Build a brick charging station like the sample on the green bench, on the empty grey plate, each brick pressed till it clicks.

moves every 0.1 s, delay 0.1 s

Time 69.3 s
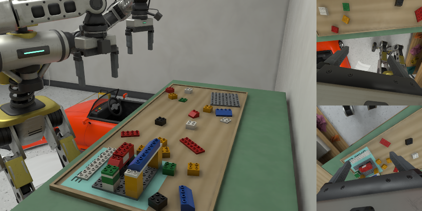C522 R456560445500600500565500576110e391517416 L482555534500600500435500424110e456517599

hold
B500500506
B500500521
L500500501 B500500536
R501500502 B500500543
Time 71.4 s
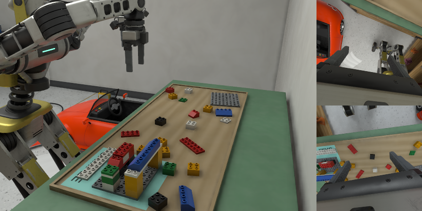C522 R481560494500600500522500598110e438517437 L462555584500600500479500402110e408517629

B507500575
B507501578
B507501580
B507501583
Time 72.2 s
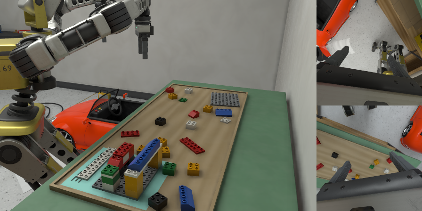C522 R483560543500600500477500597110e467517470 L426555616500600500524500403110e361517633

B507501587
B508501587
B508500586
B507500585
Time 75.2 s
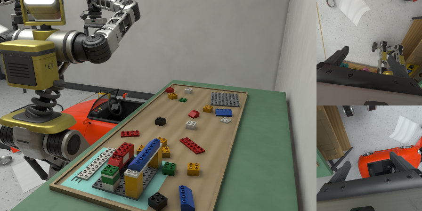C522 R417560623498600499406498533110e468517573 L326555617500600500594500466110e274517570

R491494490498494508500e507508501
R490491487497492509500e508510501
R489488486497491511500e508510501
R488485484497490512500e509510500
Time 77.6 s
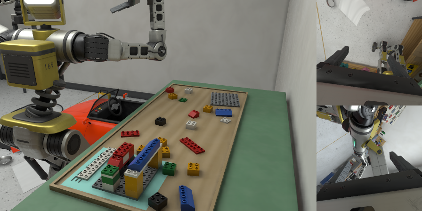C522 R455505541418532453524444421110e495559561 L326555617500600500594500466110e274517570

R554492435504461506500e474491525
R558499434507466498500e480478520
R559509430510473488500e488468513
R556519428514481480500e496458505
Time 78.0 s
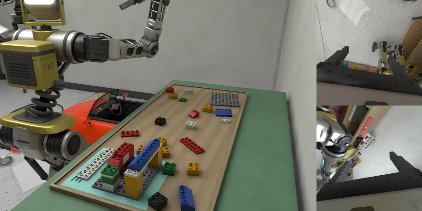C522 R478505512448539424558450435110e487552569 L326555617500600500594500466110e274517570

R550527432517489475500e502452497
R543534440518496473500e504453492
R538538450518501472500e505457488
R535540459519505473500e505459485
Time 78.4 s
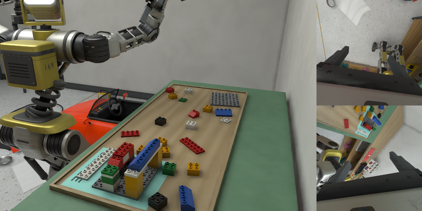C522 R495517489471568432547448428110e489538567 L326555617500600500594500466110e274517570

R532541468519508475500e505463483
R530540476519509477500e504466482
R528538483519511478500e502469482
R526535489518512480500e501472482
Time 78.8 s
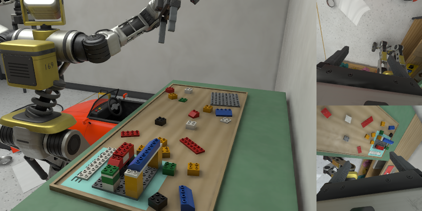C522 R508535477492590457521459411110e491523560 L326555617500600500594500466110e274517570

R524532494517512483500e501476483
R521528498516512485500e501479484
R518524501515511487500e500482485
R515520502513510490500e500485487
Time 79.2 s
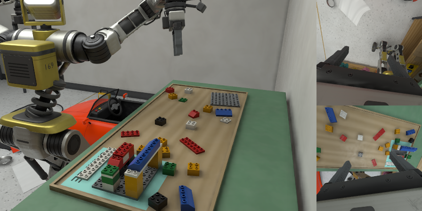C522 R518549474510598483494483402110e492511551 L326555617500600500594500466110e274517570

R513517502511508492500e500488489
R511513503509507494500e500491491
R508509503507505495500e500494494
R505505502504504497500e500496496
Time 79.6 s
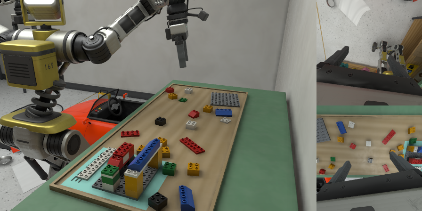C522 R523555475518598494484497401110e492507548 L326555617500600500594500466110e274517570

R502503501
hold
R500500500
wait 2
R500508486500499500460
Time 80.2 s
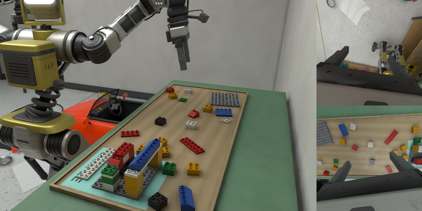C522 R523556476519598496481500402110e492506547 L326555617500600500594500466110e274517570

R500517471500499500460
R501525460501499500460
R501527456501499501473
R501528454
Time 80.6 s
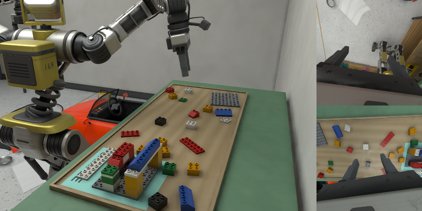C522 R524563463519598497482501402047e500505533 L326555617500600500594500466110e274517570

R501528453
R501528454499499500500
R501528454
R501528454500499500500
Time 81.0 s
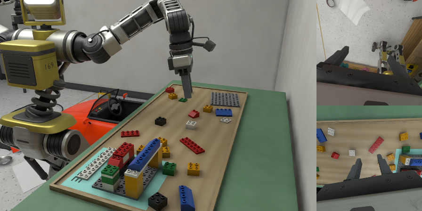C522 R524574446518598498483501401044e505508518 L326555617500600500594500466110e274517570

R501529454500499501500
R501529455
R501530455e509540459
R501531456499499500500e509556460
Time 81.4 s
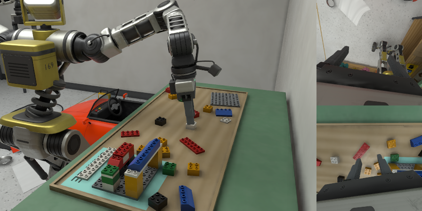C522 R524588424517599498485501401044e511523494 L326555617500600500594500466110e274517570

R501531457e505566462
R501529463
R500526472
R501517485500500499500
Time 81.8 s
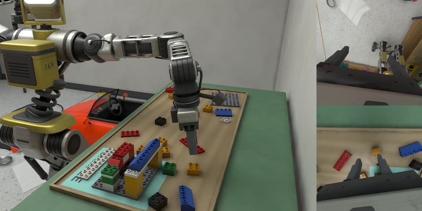C522 R524599409516599498486500401044e511542482 L326555617500600500594500466110e273516570

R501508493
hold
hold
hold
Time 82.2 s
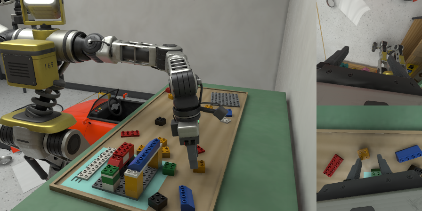C522 R524605405517599498486501401044e509549478 L326555617500600500594500466110e273517570

hold
R511496510500496501500
R522494519500492501500
R528495523500490500500
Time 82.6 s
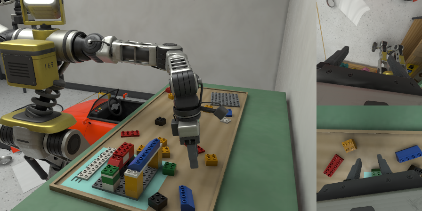C522 R526604406517599498488501401044e510548479 L326555617500600500594500466110e273517570

R524500520500491500500
R516503513500494500500
R506504505
R501503501
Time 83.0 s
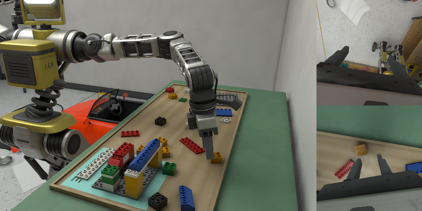C522 R536604414517599500501500400044e512540484 L326555617500600500594500466110e273517570

hold
hold
R506497505
R511495509500501500500
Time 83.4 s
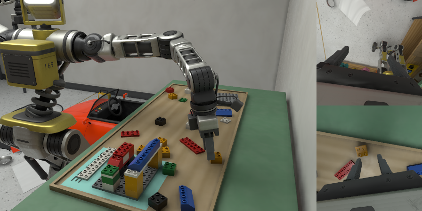C522 R536604414517599500500500400044e512540484 L326555617500600500594500466110e273517570

R514497511499502500500
R513500510
R509503507
R504503503
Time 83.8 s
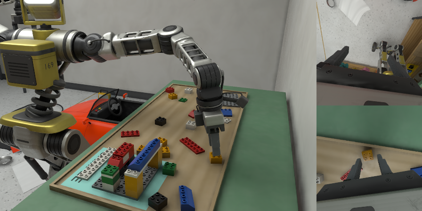C522 R541603418517599499499500400044e512535487 L326555617500600500594500466110e273517570

R500503501
R500501500
hold
hold
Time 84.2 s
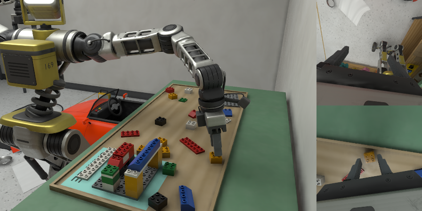C522 R542604419517599499499500400044e512535487 L326555617500600500594500466110e273517570

R500509500
R500516500500501500500
R500516500
R500510500
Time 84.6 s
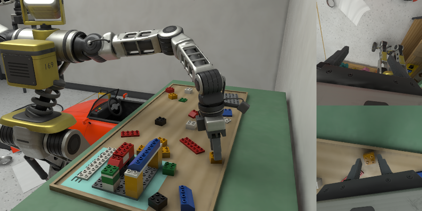C522 R542608419516599499498500400044e512536487 L326555617500600500594500466110e273517570

R500505500
R500503500
hold
hold
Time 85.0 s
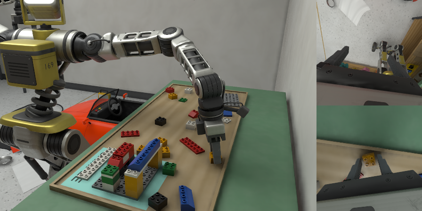C522 R542611419516599499498500400044e512537486 L326555617500600500594500466110e273517570

R500500500500500500460
R500500500500500500460
R500500500500500500460
R500500500500500500490
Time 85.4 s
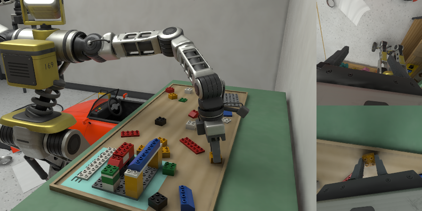C522 R542611419516599499498500400030e512537486 L326555617500600500594500466110e273517570

R500500500500500500490
R500499500500500500490
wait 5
R503489508
R507478518500501499500
R513476532500502499500
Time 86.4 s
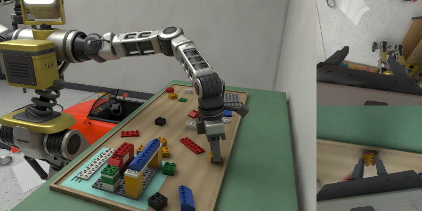C522 R542609420517599499498500400030e512536487 L326555617500600500594500466110e273517570

R517484543501502500500
R520490549500502501500
R520493551500502501500
R520494551500502500500
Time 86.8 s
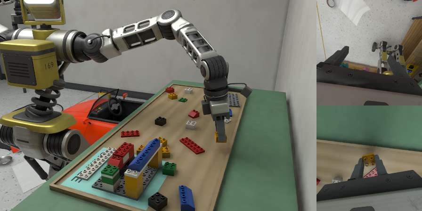C522 R549602437517598499495500400030e512523499 L326555617500600500594500466110e273517570

R520495550501503500500
R520496550501503500500e496495533
R520497550
R521498551500502500500
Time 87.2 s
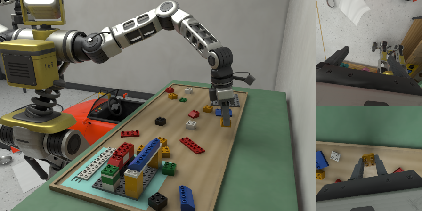C522 R559599461517599498491500400030e510517517 L326555617500600500594500466110e274517570

R521498551500503500500
R520499551500503500500
R520500550501502500500
R520501550501502500500
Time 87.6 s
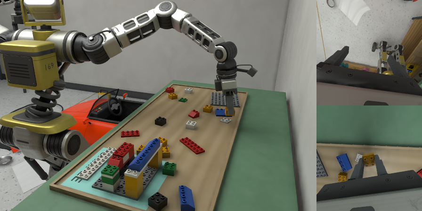C522 R567599480517599497487499401030e508518527 L326555617500600500594500466110e274517570

R520502550500502500500
R520502551500502500500
R521503551501503500500
R521505550501503500500
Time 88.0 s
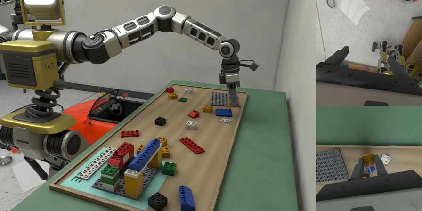C522 R577600504516599497484500401030e507524538 L326555617500600500594500466110e274517570

R520508549500502499500
R517511543500502499500
R513512534
R508510520501501500500
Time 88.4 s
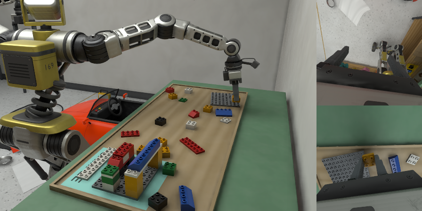C522 R584603521517599496481499402030e507531542 L326555617500600500594500466110e274517570

R504506508
R501503502
R500502501
R500501500
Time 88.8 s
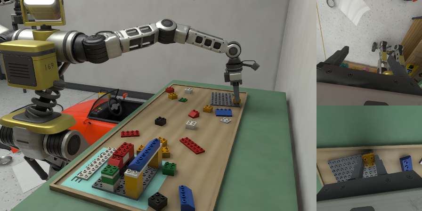C522 R586606527517599497480500402030e508535542 L326555617500600500594500466110e274517570

hold
hold
hold
R501503500
R501506500
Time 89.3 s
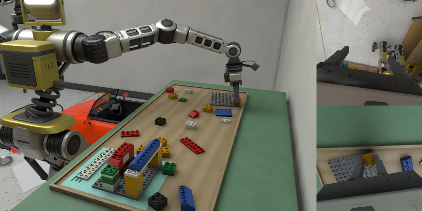C522 R586606527517599497480500402030e508535542 L326555617500600500594500466110e274517570

R501506500
R500506500
R500511500
R501516499
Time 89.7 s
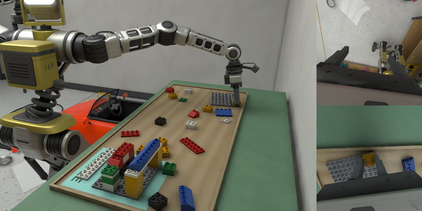C522 R587608527517598497480500402030e509537542 L325555617500600500594500466110e274517570

R501516499
hold
R500509499
R500503499
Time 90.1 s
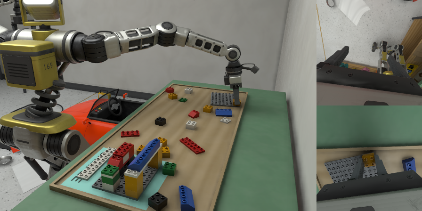C522 R587609527517598496480500402030e509538542 L325555617500600500594500466110e274517570

R500502500
hold
hold
R500502500500500501514
hold
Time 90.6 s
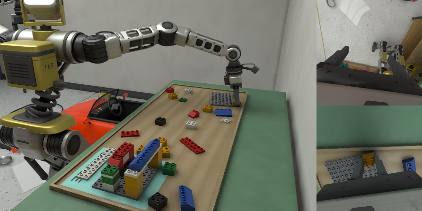C522 R587609527517599497480500402030e509537542 L325555617500600500594500466110e274517570

R500502499500500500500
hold
R499497500
R497485498
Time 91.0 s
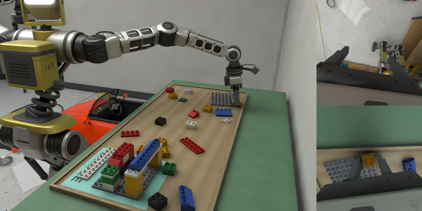C522 R586610527517599497480500402044e509537542 L326555617500600500594500466110e274517570

R493472494500501501500
R481473482500503502500
R469483470501504503500
R463491464501504503500
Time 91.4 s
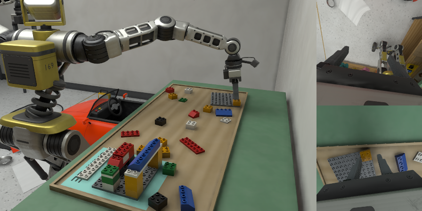C522 R583601523515599496478500402044e506530544 L326555617500600500594500466110e274517570

R462494462501504503500
R461497462500505504500
R461499462500505504500
R461500462501504504500
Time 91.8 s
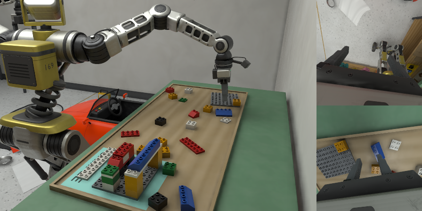C522 R564598506510599497471500404044e502518544 L326555617500600500594500466110e274517570

R461501462501504504500e498482487
R461502462501505504500e500485486
R461504462501505503500
R461506462501504503500
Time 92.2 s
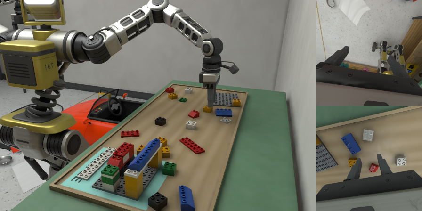C522 R550598492506600498466500406044e501513540 L326555617500600500594500466110e274517570

R462508464501504504500
R467510469501504503500
R474512475500503502500
R485510485500502502500
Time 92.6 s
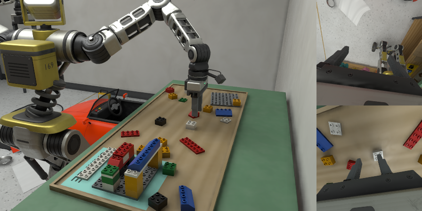C522 R534602477501600500460501408044e503510532 L326555617500600500594500466110e274517570

R494507494
hold
hold
hold
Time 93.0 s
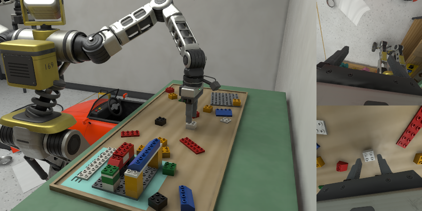C522 R530605473500600500458500409044e505511529 L326555617500600500594500466110e274517570

R501509500
R501516500
R501516500
R501510500
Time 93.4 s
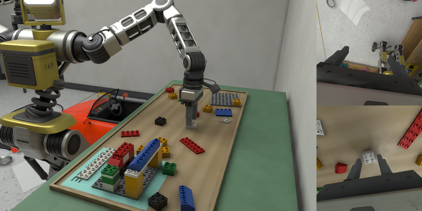C522 R530609473500600500458500409044e506513527 L326555617500600500594500466110e274517570

R500505500
R500502500
R500501500
R500500500500500500460
